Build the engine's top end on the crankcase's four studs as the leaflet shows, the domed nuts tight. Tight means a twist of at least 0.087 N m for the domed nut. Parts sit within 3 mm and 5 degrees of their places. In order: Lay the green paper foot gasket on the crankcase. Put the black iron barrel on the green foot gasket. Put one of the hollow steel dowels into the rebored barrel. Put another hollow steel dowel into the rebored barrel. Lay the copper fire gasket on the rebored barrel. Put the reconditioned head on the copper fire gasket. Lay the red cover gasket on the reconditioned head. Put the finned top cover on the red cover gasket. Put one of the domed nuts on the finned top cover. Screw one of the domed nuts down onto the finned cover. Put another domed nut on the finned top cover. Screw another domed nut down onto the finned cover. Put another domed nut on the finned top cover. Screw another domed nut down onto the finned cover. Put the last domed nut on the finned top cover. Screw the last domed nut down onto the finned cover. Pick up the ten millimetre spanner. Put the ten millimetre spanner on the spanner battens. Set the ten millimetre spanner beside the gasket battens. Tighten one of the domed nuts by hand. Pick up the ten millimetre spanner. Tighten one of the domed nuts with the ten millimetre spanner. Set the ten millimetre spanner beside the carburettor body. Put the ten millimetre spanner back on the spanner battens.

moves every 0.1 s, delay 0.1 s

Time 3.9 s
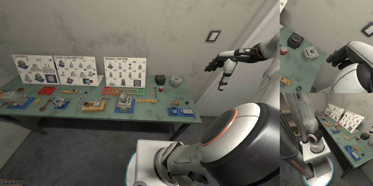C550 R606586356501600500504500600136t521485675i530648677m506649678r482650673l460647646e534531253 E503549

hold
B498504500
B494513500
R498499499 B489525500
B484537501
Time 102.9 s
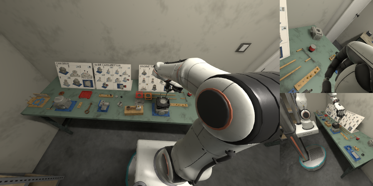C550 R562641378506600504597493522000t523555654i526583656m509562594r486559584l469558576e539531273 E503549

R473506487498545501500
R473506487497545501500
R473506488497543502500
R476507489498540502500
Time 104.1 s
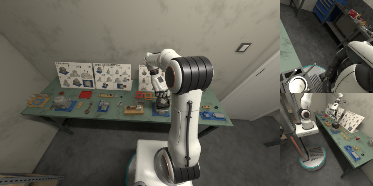C550 R541646368504600495555493416000t523555654i526583656m509562594r486559584l469558576e533543303 E503549

Rt501501500
R501500498
hold
Ri500498499
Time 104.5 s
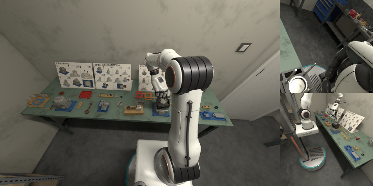C550 R542646368504600495555494417000t524555654i526583656m509562594r486559584l469558576e533543303 E503549

Rt501502499
hold
R501500499
R502503499
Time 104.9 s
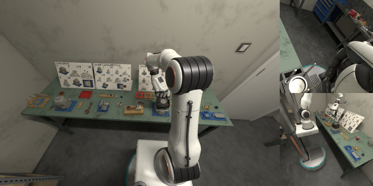C550 R542646368504600495555494417000t524555654i526583656m509562594r486559584l469558576e533543303 E503549

R502505500
R501505500
R501503499
R501502499
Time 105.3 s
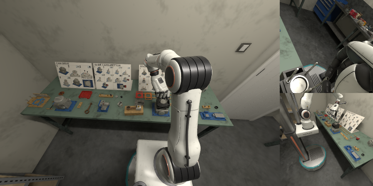C550 R542648368504600495555493417000t524555654i526583656m509562594r486559584l469558576e533543304 E503549

R501502499
R501502499
R500502498
R500502499
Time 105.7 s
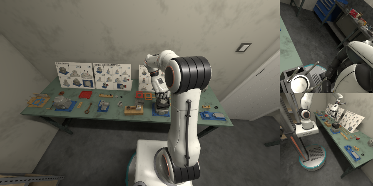C550 R542649368504600495555494417000t524555654i526583656m509562594r486559584l469558576e533543305 E503549

R500502499
R501502499
R501502499
hold
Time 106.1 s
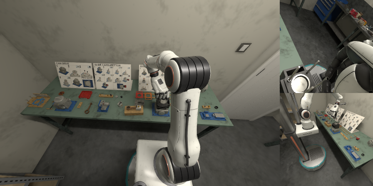C550 R542651368504600495555493417000t524555654i526583656m509562594r486559584l469558576e533544305 E503549

hold
hold
R501503498
R501508498
R501514499
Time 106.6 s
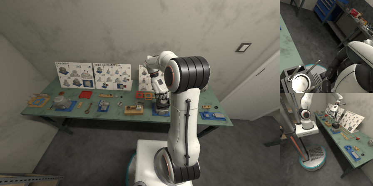C550 R542652368504600495555494417000t524555654i526583656m509562594r486559584l469558576e533544306 E503549

R501517499
R500518499
R500518499
R501519499
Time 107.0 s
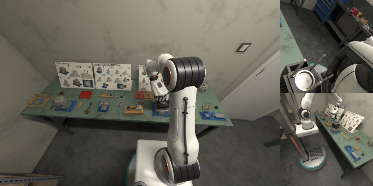C550 R542660369504600494555493417000t524555654i526582656m509562594r486559584l469558576e533546309 E503549

R501518498
R501515498
R501512499
R501509499
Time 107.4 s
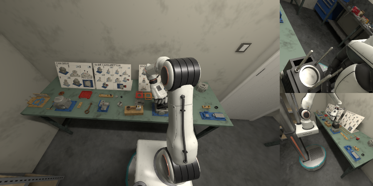C550 R542667368504600494555493417000t524555654i526582656m509562594r486559584l469558576e532548312 E503549

R501507499
hold
R500501499
hold
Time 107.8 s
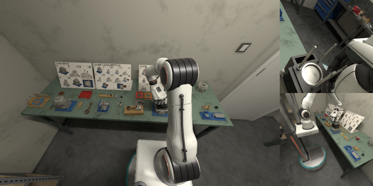C550 R542670368504600495555493417000t524555654i526582656m509562594r486559584l469558576e532550313 E503549

hold
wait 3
Rt500501500i500499500
Rt499500500i500499500
Rt500499500i500501500
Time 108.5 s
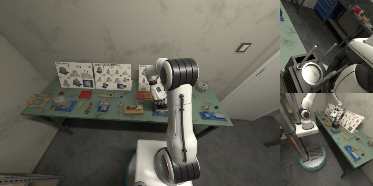C550 R542670368504600495555494417000t524555654i526583656m509562594r486559584l469558576e532550313 E503549

Rt500498500i500502500
R501499499t501497500i500503500
Rt500497500i499503500
Rt500497500
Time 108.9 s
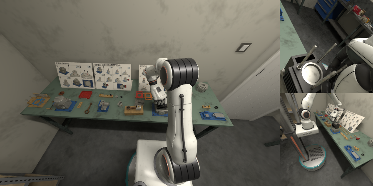C550 R542670368504600495555494417000t524553654i526585656m509562594r486559584l469558576e532550313 E503549

Ri500500499
Rt500497500m500500503r500499502l500499502
Rt500497500i500499500m500499507r500499506
Ri500500501m500500508r500499507
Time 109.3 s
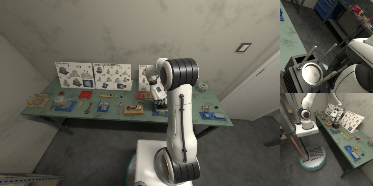C550 R542670369504600495555494417004t524549654i525586656m509562596r486558585l469557577e532550313 E503549

Rm499500507r500499506l501500502
Rm499500503r500500503l501500502
Rt501499501m500500503r500500503l500500502
R501494499m500500502r500500502l500500502
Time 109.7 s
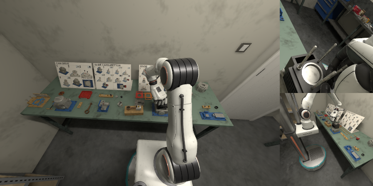C550 R542670369504600495555494417005t524548654i525586657m509562603r486558592l469557580e532550313 E503549

R501486499l500500502
R500476499l501500502
R500468499l501500502
R500463499
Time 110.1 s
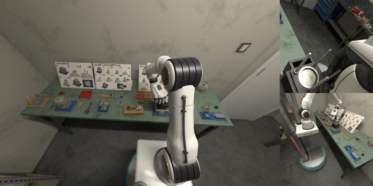C550 R542663368503600495555494417006t525547655i525586657m509561605r486557594l469557582e532547311 E503549

R501463499l500499501
R501468499l500499501
R501475499
R501484499l501499501
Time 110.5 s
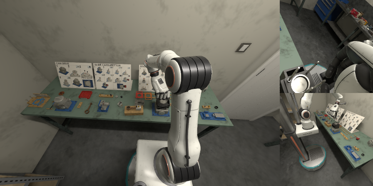C550 R542648369503600495555494417006t525547655i525586657m509561605r486557594l469556584e533543305 E503549

hold
R500499499
R500500499
hold
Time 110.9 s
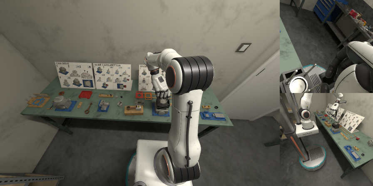C550 R542645369504600495555494417006t525547655i525586657m509561605r486557594l470555585e534543303 E503549

R500494500501499500500t500495500i499505500
R498484504501497499500t499489500i498511500
R494476513503491497500t498484502i498516502
R489474525505484495500t496483511i497517512
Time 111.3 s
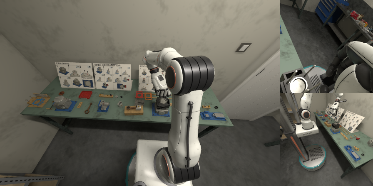C550 R541641370505600496558494419017t524540655i524594657m509562605r486557594l470555585e533542303 E503549

R485483534508478494500t497485518i498513520
R482499540510474493500t502485518i499511516
R482515540511473494500t502483511i500514508
R483527537511475495500t501486504i500516502
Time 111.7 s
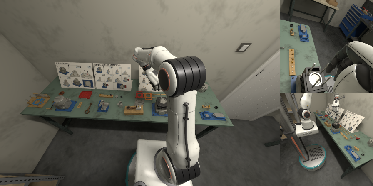C550 R535637386512599510581496442047t523519674i522612677m509562605r486557594l470555585e528542302 E503549

R486535533511477497500t501491501
R488540529511479499500t499495500
R490543526510481500500t499497500
R491545523509483500500t498498500
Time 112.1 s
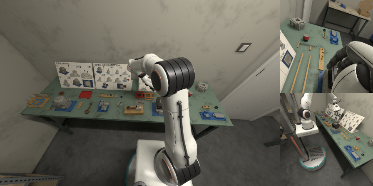C550 R528653402511595528596498470066t523507677i521627678m509562605r486557594l470555585e523545304 E503549

R492546520508485500500
R493548518507487501500t499500500
R495548515506488501500
R496548512505490501500
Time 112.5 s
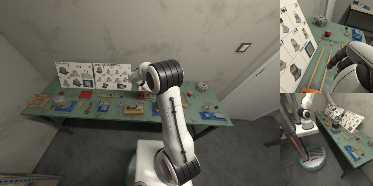C550 R524673412504592539600499491068t522505677i521627678m509562605r486557594l470555585e520550311 E503549

R497541508504493502500
R498532505503495502500
R500519502502497501500
R501507500
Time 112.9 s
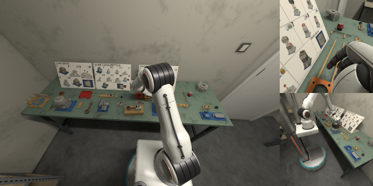C550 R522689416499590543600501501068t521506677i521627678m509562605r486557594l470555585e517557318 E503549

R501501498
hold
hold
R500506499t500505500i500494500
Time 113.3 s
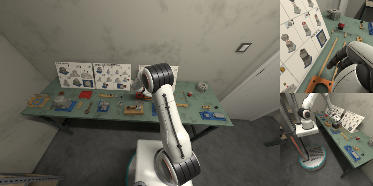C550 R522690416499590544600501501068t521506677i521627678m509562605r486557594l470555585e517558319 E503549

R500513499
R500516499t500505500i500494500
R500514499501501500500t500504500i500495500
R500511499t500504500
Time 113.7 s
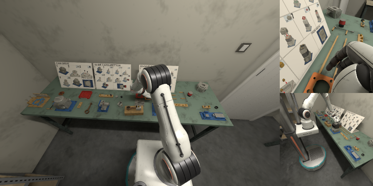C550 R522696416499590543600501501060t521510677i521621678m509562605r486557594l470555585e516561321 E503549

R500509499t500504500
R500508499t500504500i500495500r500500499
R501507499t500501500i500499500r500499500
R502506499t500501500i500501500r500499500
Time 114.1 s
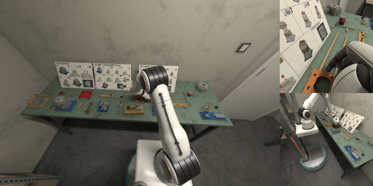C550 R521700416499590544600501500053t522515677i521616678m509562605r486557594l470555585e515564323 E503549

Rt499500500r500500501
Rt498501500i500501500r500501500
hold
Rt498498500i500503500
R501505500t497493500i500506500
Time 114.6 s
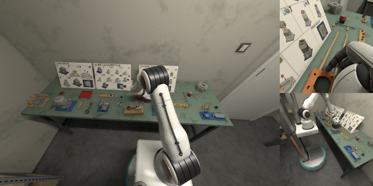C550 R521700417497590544600503501054t523515676i521618678m509562605r486557594l470555585e515564324 E503549

R501506500t497492500i500506500
R501507499t497491500
Rt497491500
R500508500t496491500
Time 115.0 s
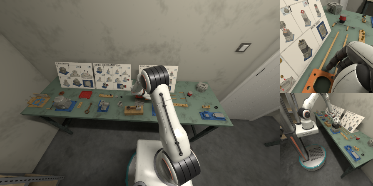C550 R522700417497590544600503500058t523513676i521624678m509562605r486557594l470555585e515564324 E503549

Rt495490500
R499509500t495490500
Rt495489500
Rt494490500
Rt493490499
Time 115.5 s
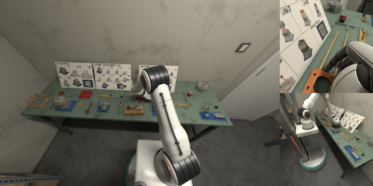C550 R522700417496589545600504500062t524509677i521624678m509562605r486557594l470555585e515564324 E503549

R499507499t492491499
R499501499
R500494499t491494499
R503493499t493498499
R506495499t499503500
